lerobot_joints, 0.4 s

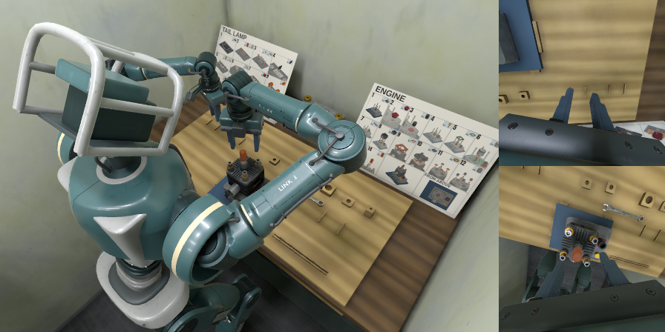R joints 113 23 -93 112 -68 87 59, 350 -29 275, 1 0 -100, 49 -87 0, 60. L joints 89 49 -85 104 -90 94 -143, 458 219 186, 0 0 -100, 29 96 0, 30. Torso joints 359. Base. Camera -92 -494 947, 45 46 -77, 66 -75 -7
{"right_j1.pos": 113.0, "right_j2.pos": 22.6, "right_j3.pos": -93.1, "right_j4.pos": 111.9, "right_j5.pos": -68.4, "right_j6.pos": 87.3, "right_j7.pos": 59.2, "right_grip.pos": 55, "left_j1.pos": 89.1, "left_j2.pos": 49.0, "left_j3.pos": -85.2, "left_j4.pos": 103.6, "left_j5.pos": -89.6, "left_j6.pos": 94.3, "left_j7.pos": -142.5, "left_grip.pos": 27, "t1.pos": 359.2, "forward.pos": 0.0, "left.pos": 0.0, "turn_left.pos": 0.0}

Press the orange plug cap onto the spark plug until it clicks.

{"right_j1.pos": 113.4, "right_j2.pos": 38.1, "right_j3.pos": -92.3, "right_j4.pos": 112.1, "right_j5.pos": -68.6, "right_j6.pos": 94.0, "right_j7.pos": 45.3, "right_grip.pos": 55, "left_j1.pos": 89.1, "left_j2.pos": 49.1, "left_j3.pos": -85.2, "left_j4.pos": 103.6, "left_j5.pos": -89.6, "left_j6.pos": 94.3, "left_j7.pos": -142.6, "left_grip.pos": 27, "t1.pos": 359.1, "forward.pos": 0.1, "left.pos": -0.1, "turn_left.pos": 0.0}
